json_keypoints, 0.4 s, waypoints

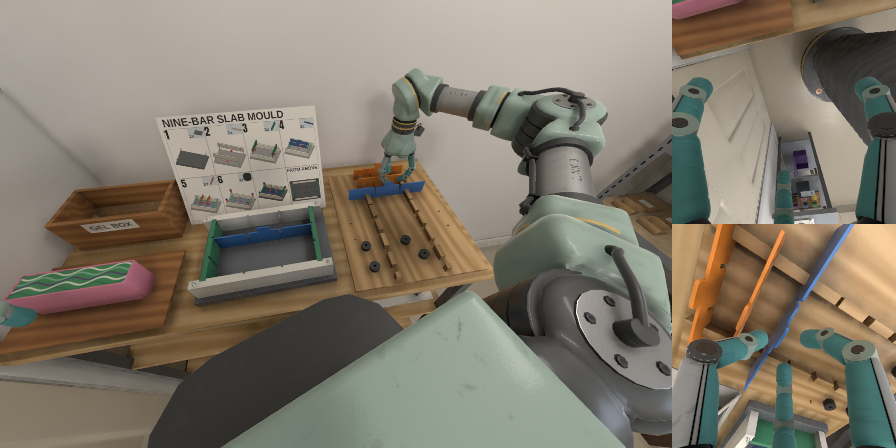R 506 -456 98, 0 0 -100, -95 31 0, 38, tips 0 -27 146, 23 14 147, -23 14 147. L 315 301 300, 0 0 -100, 0 -100 0, 142, tips 0 82 147, 71 -41 147, -71 -41 147. Base. Head -28 50. Camera 93 -37 540, 56 -30 -77, -47 -88 0
{"right": {"points": [506.3, -456.6, 218.3, 533.6, -465.0, 98.2, 478.7, -447.2, 98.4], "thumb": [0.0, -26.9, 146.2], "index": [23.4, 13.6, 146.5], "middle": [-22.9, 13.6, 146.7]}, "left": {"points": [314.8, 301.3, 419.5, 314.6, 220.4, 299.4, 314.6, 382.5, 299.6], "thumb": [0.0, 82.0, 146.6], "index": [71.1, -41.1, 146.5], "middle": [-71.1, -41.0, 146.5]}, "base": [0.0, 0.0, 0.000], "head": [-0.493, 0.876]}

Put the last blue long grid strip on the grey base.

{"right": {"points": [506.3, -454.9, 212.1, 531.1, -462.5, 92.0, 481.4, -446.4, 92.1], "thumb": [0.0, -22.9, 146.2], "index": [19.4, 11.6, 146.5], "middle": [-18.9, 10.6, 146.7]}, "left": {"points": [314.7, 301.4, 419.6, 314.5, 220.2, 299.6, 314.4, 382.3, 299.5]}}
